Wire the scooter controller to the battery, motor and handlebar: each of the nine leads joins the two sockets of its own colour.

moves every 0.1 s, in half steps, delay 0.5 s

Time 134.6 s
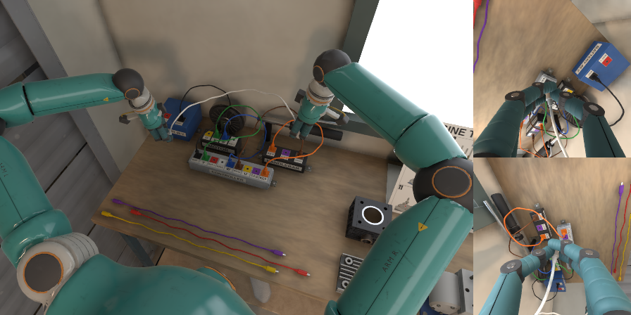C552 R538651395487596525446515417000t500495643i512502644m488516648e575598311 L445673410519595524477480595000t500505643i512499644m488485647e372607355

R435538561507504507500t500509495i500494497e447528553 L558524504
R425546561m500485495e434532555 L561528497
R426558551e430538553 L559534491e546490529
R427564543t500508497i500495498m500486495e432542546 L556536486e548494528
R431570538t500510495i500494497m500484494e435546540 L554538483e547498526
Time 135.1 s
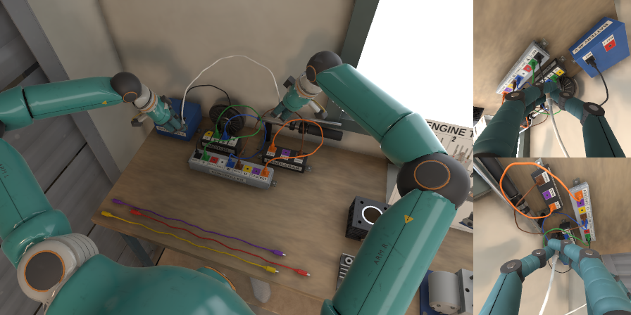C552 R526653412474587543434517427000t500496642i512502644m488516648e571602318 L457673416538586534457483589000t500505643i512499644m488485647e373609356

R437582531t500513493i500491495m500482492e440552536 L547546480e543502524
R442582528t500508496i500496498m500486495e446554530 L545548481
R453586520e455558526 L536550482
R467580513e466548518 L526546485
R480568506i500495498 L516542489
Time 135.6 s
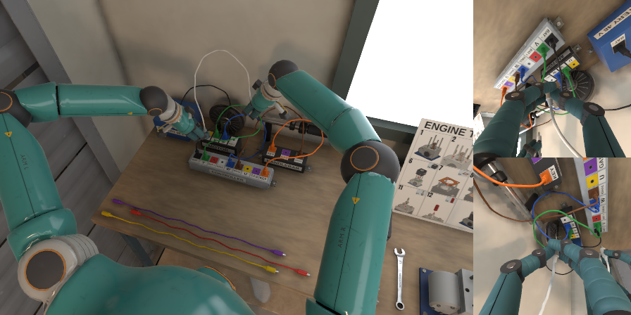C552 R506669426474586544433517427000t500496643i512502644m488516648e553613332 L473682414538586534457483589000t500505643i512499644m488485647e386607364

R491554504 L507534493
R497536502 L502524496
R497516499t500507497m500485494
hold
R500500500 L500500500
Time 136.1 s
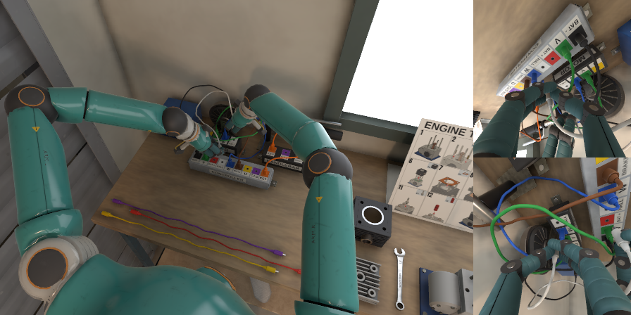C552 R494691431474586544433517427000t500496643i512502644m488516648e542627338 L481695409538586534457483589000t500505643i512499644m488485647e395610369

hold
hold
hold
hold
hold
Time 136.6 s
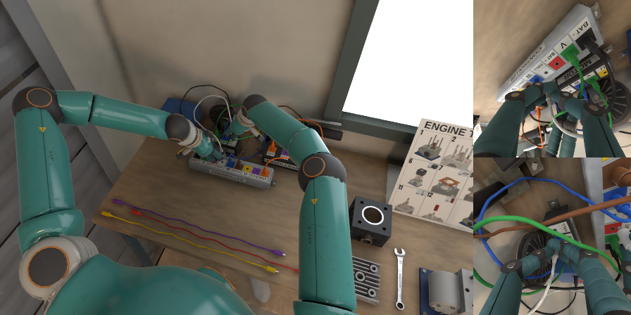C552 R494695431474586545433517427000t500495643i512501644m488515648e541630339 L482698408538586534457483589000t500505643i512499644m488485647e396611370

hold
hold
R503508505498500504500 L500510500499500498500
R506518508496500508500 L499518498497500495500
R505526507 L500524500
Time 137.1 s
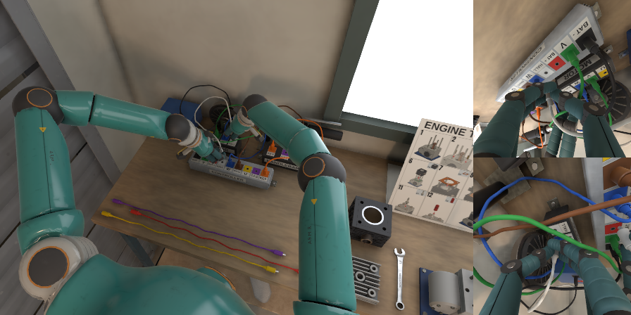C552 R494695431474586544433517427000t500495643i512501644m488515648e541630339 L482698409538586534457483589000t500505643i512499644m488485647e396612370

R502522503 L501522502
R500518500498500501500 L500518500
R500514500 L500514500
R500516500500500500500 L500516500
R500516500 L500518500
